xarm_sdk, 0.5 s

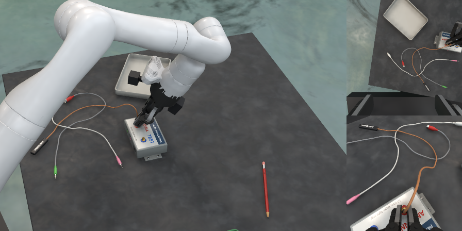R 551 -173 910, -37 34 -86, 68 73 -1, 8. L 458 39 1180, 0 0 -100, 0 -100 0, 85. Camera 37 -1129 1903, 40 63 -67, 86 -51 4
right.set_servo_cartesian([550.7, -172.7, 910.3, -179.5, -30.3, 136.6])
right.set_gripper_position(75)
left.set_servo_cartesian([458.4, 39.3, 1179.7, 180.0, -0.1, 0.0])
left.set_gripper_position(850)

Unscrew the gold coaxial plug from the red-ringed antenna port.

right.set_servo_cartesian([553.4, -167.5, 911.4, -179.8, -30.2, 166.9])
right.set_gripper_position(49)
left.set_servo_cartesian([458.2, 39.3, 1179.7, 179.9, -0.1, 0.0])
